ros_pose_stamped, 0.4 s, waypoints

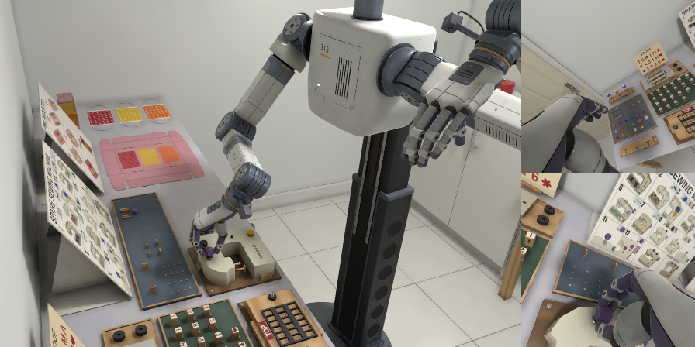R 491 7 81, 0 0 -100, 88 -48 0, 18, tips 14 29 124, 24 62 125, 6 63 125, -10 40 59, -21 40 54. L 320 473 535, 0 0 -100, -100 0 0, 96, tips 15 12 123, 21 -106 124, 4 -106 125, -13 -107 122, -28 -104 102. Base. Camera 939 921 859, -48 -74 -48, -85 53 4
right_pose: {position: {x: 0.4911, y: 0.0067, z: 0.0812}, orientation: {x: -0.860, y: -0.510, z: -0.001, w: 0.001}}
right_gripper: {position: 0.0182}
right_thumb: {thumb_x: 0.0141, thumb_y: 0.0292, thumb_z: 0.1241}
right_index: {index_x: 0.0241, index_y: 0.0618, index_z: 0.1254}
right_middle: {middle_x: 0.0062, middle_y: 0.0630, middle_z: 0.1253}
right_ring: {ring_x: -0.0096, ring_y: 0.0401, ring_z: 0.0592}
right_little: {little_x: -0.0212, little_y: 0.0399, little_z: 0.0539}
left_pose: {position: {x: 0.3199, y: 0.4730, z: 0.5348}, orientation: {x: -0.708, y: 0.707, z: 0.000, w: 0.000}}
left_gripper: {position: 0.0960}
left_thumb: {thumb_x: 0.0150, thumb_y: 0.0120, thumb_z: 0.1231}
left_index: {index_x: 0.0211, index_y: -0.1057, index_z: 0.1242}
left_middle: {middle_x: 0.0040, middle_y: -0.1062, middle_z: 0.1253}
left_ring: {ring_x: -0.0126, ring_y: -0.1069, ring_z: 0.1215}
left_little: {little_x: -0.0282, little_y: -0.1044, little_z: 0.1022}
base: {forward: 0.0000, left: 0.0000, turn_left: 0.000}

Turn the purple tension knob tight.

right_pose: {position: {x: 0.4902, y: 0.0068, z: 0.0813}, orientation: {x: -0.951, y: -0.308, z: 0.002, w: -0.003}}
right_gripper: {position: 0.0027}
right_thumb: {thumb_x: 0.0170, thumb_y: 0.0415, thumb_z: 0.1211}
right_index: {index_x: 0.0230, index_y: 0.0555, index_z: 0.1235}
right_middle: {middle_x: 0.0063, middle_y: 0.0569, middle_z: 0.1233}
right_ring: {ring_x: -0.0101, ring_y: 0.0414, ring_z: 0.0566}
right_little: {little_x: -0.0214, little_y: 0.0416, little_z: 0.0509}
left_pose: {position: {x: 0.3199, y: 0.4728, z: 0.5348}, orientation: {x: -0.708, y: 0.707, z: 0.000, w: 0.000}}
base: {forward: 0.0000, left: 0.0001, turn_left: 0.000}
